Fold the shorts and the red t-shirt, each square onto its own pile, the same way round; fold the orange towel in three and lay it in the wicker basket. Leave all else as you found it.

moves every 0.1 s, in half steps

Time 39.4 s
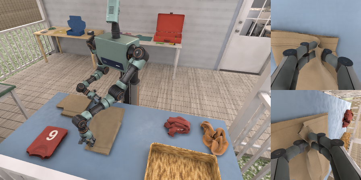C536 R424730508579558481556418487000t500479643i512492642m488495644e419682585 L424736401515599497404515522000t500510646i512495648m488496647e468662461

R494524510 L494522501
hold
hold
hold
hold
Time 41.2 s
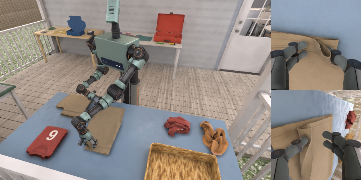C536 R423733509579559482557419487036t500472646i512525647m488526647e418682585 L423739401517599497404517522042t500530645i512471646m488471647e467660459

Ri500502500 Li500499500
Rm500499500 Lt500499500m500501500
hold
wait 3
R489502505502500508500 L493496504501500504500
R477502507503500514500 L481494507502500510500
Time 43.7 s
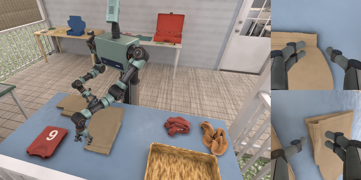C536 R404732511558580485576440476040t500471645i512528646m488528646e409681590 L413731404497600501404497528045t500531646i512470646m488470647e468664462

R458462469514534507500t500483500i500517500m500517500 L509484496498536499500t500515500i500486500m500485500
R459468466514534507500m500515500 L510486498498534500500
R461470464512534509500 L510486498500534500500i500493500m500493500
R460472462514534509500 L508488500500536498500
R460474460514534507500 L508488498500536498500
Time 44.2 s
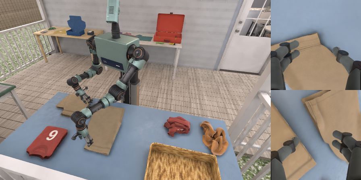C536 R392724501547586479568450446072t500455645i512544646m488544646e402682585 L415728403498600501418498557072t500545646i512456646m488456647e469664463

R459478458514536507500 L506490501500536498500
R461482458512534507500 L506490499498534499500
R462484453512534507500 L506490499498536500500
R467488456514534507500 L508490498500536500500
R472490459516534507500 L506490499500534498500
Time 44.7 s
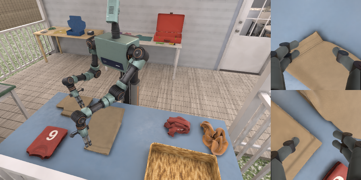C536 R382721489534591477549462422072t500455645i512544646m488544646e400684572 L416726403499600500441499581072t500545646i512456646m488456647e469665463

R474492461515534505500 L504492499500534498500
R472492461514534505500 L504494501498534500500
R474494461514534505500 L504494501499534502500
R476496458515536505500 L504496501501536504500
R478498458515536503500 L504496499501534504500
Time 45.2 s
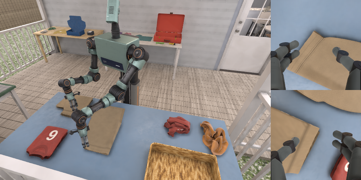C536 R374720479524595481523476406072t500455645i512544646m488544646e401685556 L417725402498600500469499595072t500545646i512456646m488456647e470665463

R478498460513534503500 L504496501501534504500
R478498458514534505500 L504496501499536504500
R480498459515534505500 L504496501499536504500
R482500459515534505500 L504498501501534504500
R484502457514534505500 L502498501501534504500
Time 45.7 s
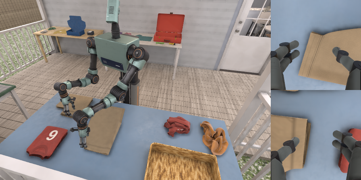C536 R369720469517598487496488401072t500455645i512544646m488544646e401683541 L417724402495600501497499600072t500545646i512456646m488456647e471666463

R485502452513534503500 L502498501501534506500
R484504450511532504500 L502498501501534504500
R484506440509530502500 L500500502499534504500
R485508429504528501500 L499500502499534504500
R492508422504528501500 L500500502501534504500
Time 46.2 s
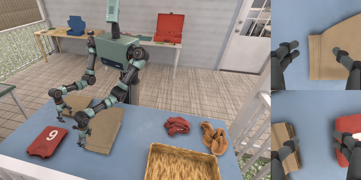C536 R364723451512599493465497406072t500455645i512544646m488544646e399676525 L417725402492600504532499595072t500545646i512456646m488456647e472667462

R500510420504530501500 L500500502501536504500
R511510423502530501500 L500502502501534504500
R518510430502528501500 L501502504499532504500
R517504457502518501500 L500498502499520504500
R507500486
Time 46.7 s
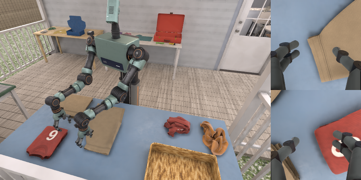C536 R367725435510599494446501416072t500455645i512544646m488544646e397665510 L417725402490599506554500584072t500545646i512456646m488456647e473666461

hold
hold
hold
L502498501
R500496500
hold
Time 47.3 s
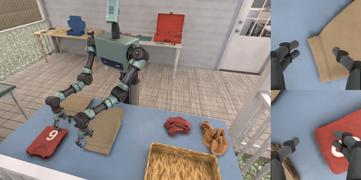C536 R367725435510599494446500416072t500455645i512544646m488544646e397665510 L417725402490599506554500584072t500545646i512456646m488456647e473666461

hold
R501498504
hold
hold
R500498502 B494497505
B484492515
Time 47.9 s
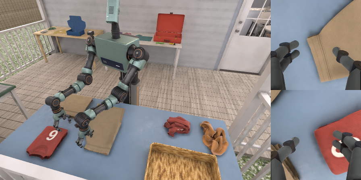C536 R367726435510599494447501415072t500455645i512544646m488544646e397665510 L418726403490599507553500585072t500545646i512456646m488456647e473666462

B471486526
B460481535
B452476542
B446473548
B443471551
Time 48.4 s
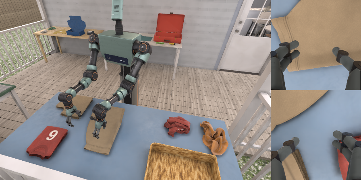C536 R387725448511599495460500409072t500455645i512544646m488544646e404666525 L442725424488599505540500591072t500545646i512456646m488456647e486667487

B443470552
B445471551
B448473547
B454477541
B463481534
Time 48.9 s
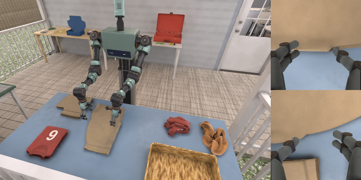C536 R406725465511599497476500403072t500455645i512544646m488544646e410665544 L464725451488599502524501597072t500545646i512456646m488456647e498666521

B473487525
B484493515
hold
hold
hold
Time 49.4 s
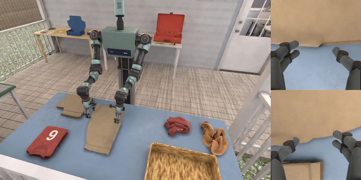C536 R410726468512599498479500402072t500455645i512544646m488544646e411665549 L469726456488599502521500598072t500545646i512456646m488456647e500666531

hold
hold
hold
hold
hold
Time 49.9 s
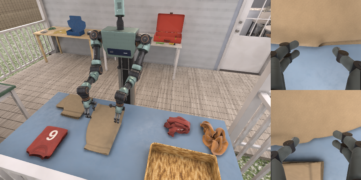C536 R410725469512599498479500402072t500455645i512544646m488544646e412665550 L469725457488599502521500598072t500545646i512456646m488456647e500666531

hold
hold
R501514504500500502500 L497514505500500498500
R501532506501500504500 L495532505499500496500
R501542504501500504500 L493542504499500496500
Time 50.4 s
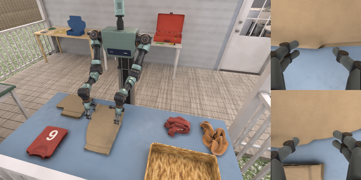C536 R410730469510599498479500402072t500455645i512544646m488544646e412665549 L468730457490599502521500598072t500545646i512456646m488456647e500666531

R500542502499500504500 L492542502499500496500
R500542502499500504500 L492540502499500496500
R501538504501500504500 L493536504499500496500
R501530504 L497532505
R500522502 L499522502
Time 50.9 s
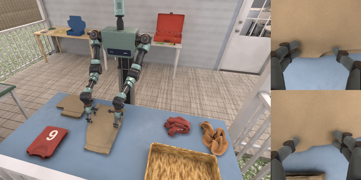C536 R410740469507600499479500402072t500455645i512544646m488544646e411663547 L467740457493600502521500598072t500545646i512456646m488456647e498663529

R501516504 L500514502
R500510502 L501510504
R499504502
L503506505
hold
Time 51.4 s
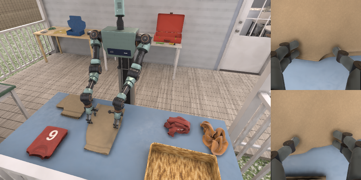C536 R410742469507600498479500402072t500455645i512544646m488544646e411662546 L466742456492600501521501598072t500545646i512456646m488456646e498663528

hold
hold
R501502504499500502500t500504500i500496500m500496500 L501504506500500498500t500496500i500504500m500504500
R501504504497502503500t500505500i500495500m500495500 L501504506498500499500t500495500i500505500m500505500
Ri500495500m500495500 Li500505500m500505500
Rt500505500i500495500m500495500 Lt500495500i500505500m500505500
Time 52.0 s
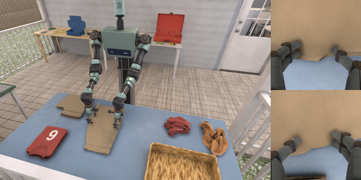C536 R410742469506600497478498402067t500457645i512541646m488541646e411663548 L466742457493600499521503598066t500542646i512460646m488458646e498664530

Rt500505500i500495500m500495500 Lt500495500i500505500m500505500
Rt500505500i500495500m500495500 Lt500495500i500505500m500505500
Rt500505500i500495500m500495500 Lt500495500i500505500m500505501
Rt500505500i500495500m500495500 Lt500495500i500505500m500505501
Rt500505500i500495500m500495500 Lt500495500i500505500
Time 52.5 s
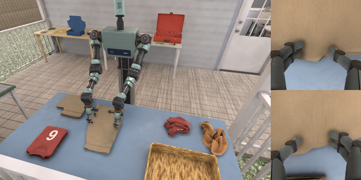C536 R410742469506600497478498402059t500460645i512536647m488536646e411663547 L466742457493600499521502598056t500537646i512466647m488461647e498664529

Rt500500501i500495500m500495500 Lt500495500i500505500m500505500
Rt500499500i500495500m500495500 Lt500495500i500505500m500505500
Ri500495500m500495500 Lt500495500i500505500
Ri500495500m500495500 Lt500494500i500505500m500505500
Ri500495500m500495500 Lt500494500i500505500m500505500
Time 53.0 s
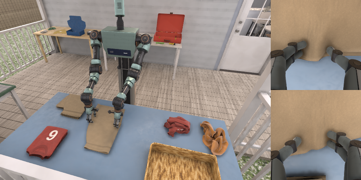C536 R410742469506600497478498402056t500459645i512532647m488532647e411663547 L466742456493600499521502598048t500532646i512472647m488463647e498664529

Ri500495500m500495500 Lt500494500i500505500m500505500
Ri500495500m500495500 Lt500494500i500505500m500505500
Ri500495500m500495500 Lt500494500i500505500m500505500
Ri500495500m500495500 Lt500493499i500505500m500505500
Ri500495500m500495500 Lt500493499i500506500m500505500
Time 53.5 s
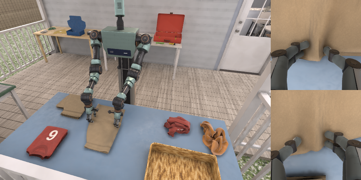C536 R410742468506600497478498402050t500459645i512526647m488526647e411663548 L466742456493600499521502598035t500524646i512478647m488466647e498664529

Ri500494500m500495500 Lt500493500i500506500m500505500
Ri500494500m500495500 Lt500494500i500506500m500505500
Ri500494500m500494500 Lt500494500i500506500m500505500
Ri500494500m500495500 Lt500493499i500507499m500505500
Ri500494500m500494500 Lt500493499i500507499m500505500
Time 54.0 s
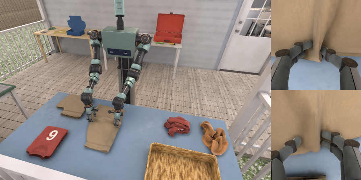C536 R410742468506600496478498402044t500459645i512520647m488520647e411663548 L466742456493600499521502598022t500517646i512484647m488471647e498664529

Ri500494500m500494500 Lt500494499i500507499m500505500
Ri500493500m500494500 Lt500494500i500507499m500505500
Ri500493499m500494499 Lt500494500i500507499m500505500
Ri500493499m500494499 Lt500494499i500507499m500505500
Ri500493499m500494499 Lt500499499i500507499m500505500
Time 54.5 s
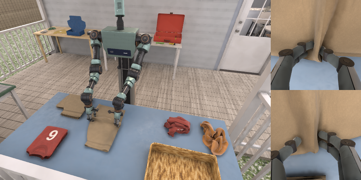C536 R410742468506600496478498402037t500459645i512513647m488513646e411663548 L466742457493600499521502598014t500513647i512490648m488475647e498664529

Rm500495500 Li500507499m500505500
Ri500494499m500496500 Li500508499m500506500
Rm500496500 Li500508499m500506500
Ri500494500m500495500 Li500503499m500506500
Rm500495500 Lm500506499
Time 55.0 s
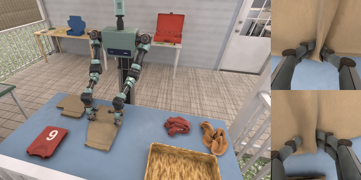C536 R410742468506600496478498402032t500459645i512508647m488507647e411663548 L466742456493600499521503598013t500516647i512493648m488479647e498664529

Ri500495500m500495500 Lm500507499
Ri500494500m500495500
Ri500493499m500494499
Rt500514498i500490495m500491495 Lt500491497i500508497m500506498
Rt500528494i500481489m500482490 Lt500478489i500518491m500516493
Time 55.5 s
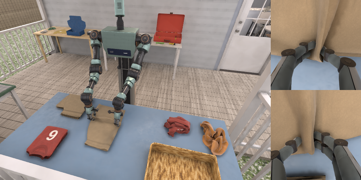C536 R410742469506600496478498402019t500464645i512500645m488499644e411663548 L466742456493600499521502598010t500514646i512494647m488482647e498664529

Rt500538487i500475484m500477485 Lt500467481i500526485m500525489
Rt500532488i500478487m500480488 Lt500467479i500528484m500525489
Rm500481489 Lm500519491
Li500528484
Rt500526489 Lm500518491
Rt500527489
hold
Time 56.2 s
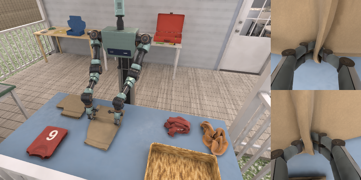C536 R410743469506600497478498402003t500475643i512495643m488494643e411663548 L466742457493600499521502598002t500511645i512494647m488490644e498664529

hold
hold
hold
hold
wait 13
R496482499498498499500 L503484503500502500500
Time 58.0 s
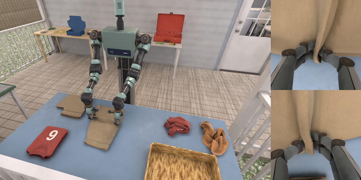C536 R410742469506600497478498402002t500475643i512495643m488494643e411663548 L466742457493600499521502598002t500511645i512494647m488490644e498664529

R494464493 L505464503499502502500
R493452489495500497500 L505452503497500505500
R495448489493500497500t500527488 L504448501497500507500
R494448491493500496500 L502448500495500505500
R496448491493498496500 L501450496495500505500
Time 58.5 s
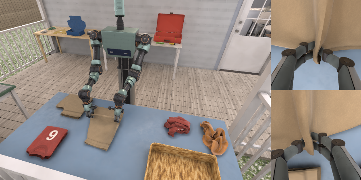C536 R409732466509599492479494402002t500475643i512495644m488494643e411665549 L466731456489599497521506598001t500510644i512494647m488490644e499668534

R496450491491498498500 L501452494493500506500
R496450491491500498500 L502450489493500506500
R496450493491500498500 L500452490491500506500
R496448491489500498500 L500452490491502506500
R496448491489500498500 L500452490491502504500
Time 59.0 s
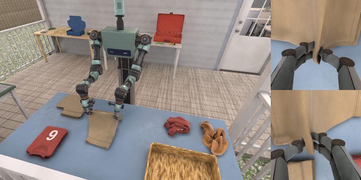C536 R408719462511598484479487403002t500475643i512495644m488494643e412666551 L466719453483598490521513597001t500510644i512494647m488490644e499669536

R496452491489500498500 L500452490493500504500
R497470497 L501470496495500503500
hold
L502498501500500500500
hold
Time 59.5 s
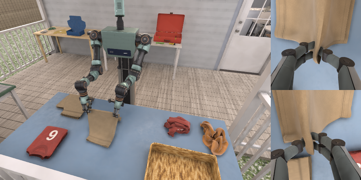C536 R408713461512597480479483404002t500475643i512495644m488494643e412667551 L466713452481597486521518596001t500510644i512494647m488490644e499669536

hold
hold
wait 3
R497476488492498500500 L499478488492500502500
R492454475484498500500 L496456474485502506500
R491444469480498501500i500480487 L494446466481502508500
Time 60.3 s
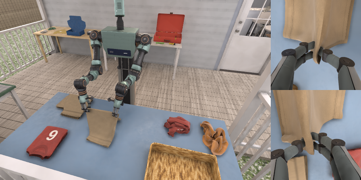C536 R407707457512596473480476405002t500475643i512495644m488494644e412666551 L465708448478596481521524595001t500510644i512494647m488490644e499668535

R491444469480498501500 L496446466481502508500
R492442467480498501500 L496444464480502509500
R490444467480498501500 L494446466480502509500
R490442467477498499500 L494444466481500508500
R490444467479498499500 L494446466481500508500
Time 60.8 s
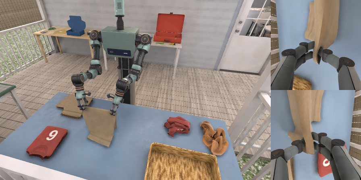C536 R405694448513589456481459411002t500476643i512495644m488494644e410665549 L463694439471589466519541589001t500510644i512494647m488490644e500667533

R489446463480500501500 L493448461480502509500
R488450460480500501500 L492454457479502507500
R489456455478498501500 L493460452479502507500
R487460454478498503500 L492464450479502507500
R487460452478498503500 L492464450479502507500
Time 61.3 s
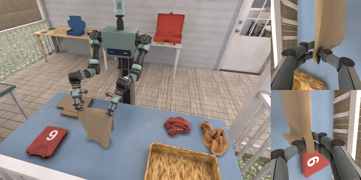C536 R403682436512580441483443420002t500476643i512495644m488495644e408661546 L460684426464580451518557580001t500510644i512493648m488490644e501664528

R488460449478498503500 L490462449479500507500
R487462452478498503500 L490464451479500507500i500529483
R487460452478498503500 L490464451479502505500
R487460452478498503500 L492464450479502505500
R487460452478498503500 L492462448479502507500
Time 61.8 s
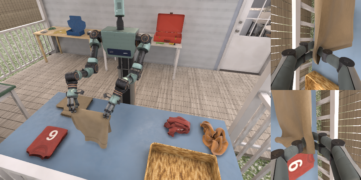C536 R400673422511568428486429431002t500476643i512495644m488495644e405656541 L457675412460568439515571569001t500509644i512493648m488490644e501659523

R487462454478498503500 L492464450479502507500
R489462455478498501500 L493466452481500507500
R492474473486500501500 L496478472486500503500
L500488490t500471482
hold
